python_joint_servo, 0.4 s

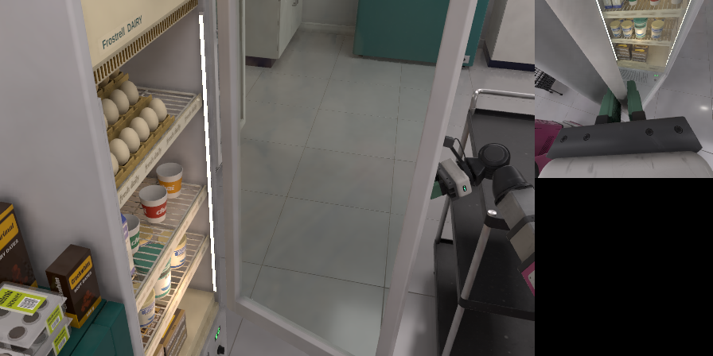R joints -29 111 56 57 65 -93 -68, 412 448 1079, -34 85 -41, 93 37 0, 14. Camera -713 586 1821, 81 18 -56, 24 -97 2
arm.servo_j([-0.500, 1.938, 0.056, 0.057, 1.139, -1.616, -1.188])
arm.gripper.move(0.014)

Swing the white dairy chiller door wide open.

arm.servo_j([-0.407, 1.894, 0.098, 0.099, 1.174, -1.706, -1.276])
arm.gripper.move(0.008)
